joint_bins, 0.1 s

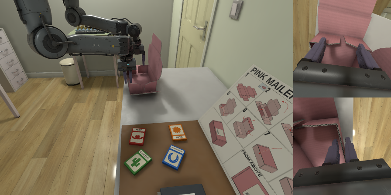R joints -2 9 -35 89 -36 -80 -19, 306 -57 58, 1 0 -100, -100 0 -1, 18. L joints -4 2 -21 90 -1 -85 -68, 380 120 79, 1 0 -100, 100 1 1, 77. Torso joints 725. Base. Camera 269 -838 495, 15 80 -58, 98 -18 0

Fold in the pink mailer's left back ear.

133 130 125 126 111 131 147 50 128 128 128 128 128 128 128 210 128 128 128 128
